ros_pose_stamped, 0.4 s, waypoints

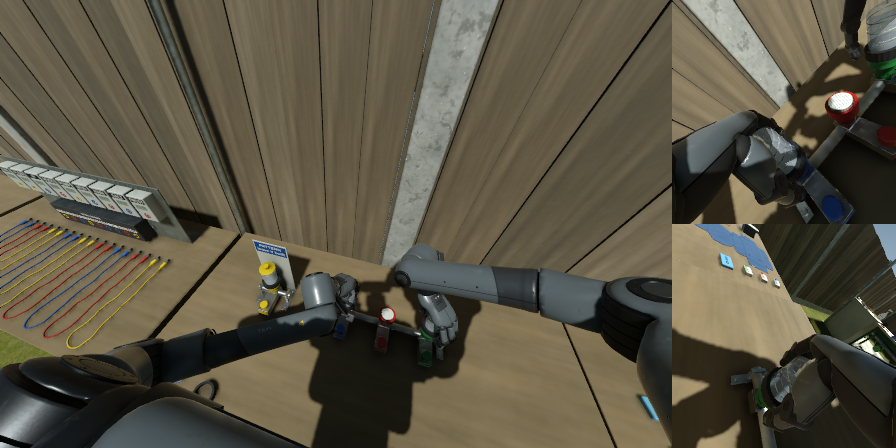R 478 -168 123, 2 0 -100, -68 -74 -1, 66, tips 17 6 124, 27 88 125, 6 88 125, -16 88 121. L 472 95 117, -2 -2 -100, -96 28 1, 66, tips 17 -6 124, 27 -88 125, 6 -88 125, -16 -89 121. Base. Camera 129 24 778, 70 21 -68, 29 -96 0
right_pose: {position: {x: 0.4781, y: -0.1676, z: 0.1227}, orientation: {x: -0.932, y: 0.363, z: -0.010, w: 0.003}}
right_gripper: {position: 0.0662}
right_thumb: {thumb_x: 0.0172, thumb_y: 0.0055, thumb_z: 0.1235}
right_index: {index_x: 0.0273, index_y: 0.0882, index_z: 0.1246}
right_middle: {middle_x: 0.0056, middle_y: 0.0882, middle_z: 0.1247}
right_ring: {ring_x: -0.0163, ring_y: 0.0881, ring_z: 0.1209}
left_pose: {position: {x: 0.4723, y: 0.0946, z: 0.1173}, orientation: {x: 0.600, y: -0.800, z: 0.004, w: 0.015}}
left_gripper: {position: 0.0661}
left_thumb: {thumb_x: 0.0172, thumb_y: -0.0055, thumb_z: 0.1239}
left_index: {index_x: 0.0273, index_y: -0.0880, index_z: 0.1249}
left_middle: {middle_x: 0.0056, middle_y: -0.0882, middle_z: 0.1246}
left_ring: {ring_x: -0.0163, ring_y: -0.0886, ring_z: 0.1214}
base: {forward: 0.0000, left: 0.0000, turn_left: 0.000}

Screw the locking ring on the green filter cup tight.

right_pose: {position: {x: 0.4783, y: -0.1678, z: 0.1223}, orientation: {x: -0.931, y: 0.364, z: -0.010, w: 0.003}}
right_gripper: {position: 0.0660}
right_thumb: {thumb_x: 0.0172, thumb_y: 0.0057, thumb_z: 0.1235}
right_index: {index_x: 0.0272, index_y: 0.0881, index_z: 0.1246}
right_middle: {middle_x: 0.0056, middle_y: 0.0883, middle_z: 0.1248}
right_ring: {ring_x: -0.0164, ring_y: 0.0883, ring_z: 0.1209}
left_pose: {position: {x: 0.4754, y: 0.0939, z: 0.1163}, orientation: {x: 0.878, y: -0.478, z: 0.003, w: 0.007}}
left_gripper: {position: 0.0659}
left_thumb: {thumb_x: 0.0173, thumb_y: -0.0050, thumb_z: 0.1239}
left_index: {index_x: 0.0278, index_y: -0.0876, index_z: 0.1249}
left_ring: {ring_x: -0.0164, ring_y: -0.0887, ring_z: 0.1214}
base: {forward: -0.0001, left: 0.0000, turn_left: 0.000}
